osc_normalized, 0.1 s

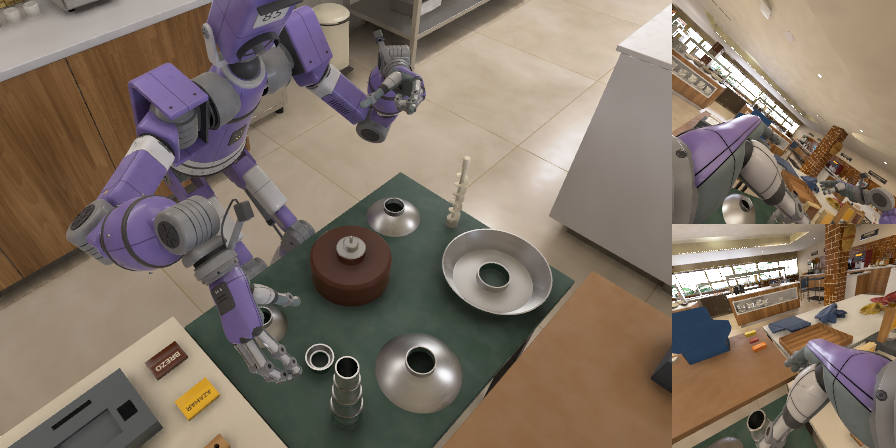R 649 -410 320, 50 45 -74, 67 -74 0, 96, tips 15 -12 123, 21 106 124, 4 106 125, -13 107 122. L 469 75 385, 11 -99 -11, -96 -8 -29, 72, tips 15 12 123, 15 -105 124, 6 -44 75, -10 -40 66. Base. Camera 946 -652 977, -44 51 -74, 77 64 -1

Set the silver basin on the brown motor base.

[0.000, 0.000, 0.000, 0.000, 0.000, 0.000, -1.00, 0.000, 0.000, 0.000, 0.000, 0.000, 0.000, 0.000, 0.000, 0.000, 0.000, 0.000, 0.000, 0.011, -0.009, -0.006, 0.002, 0.014, 0.000, -0.49, 0.000, 0.000, 0.000, 0.000, 0.000, 0.000, 0.000, 0.000, 0.000, 0.000, 0.000, 0.000, 0.000, 0.000, 0.000]
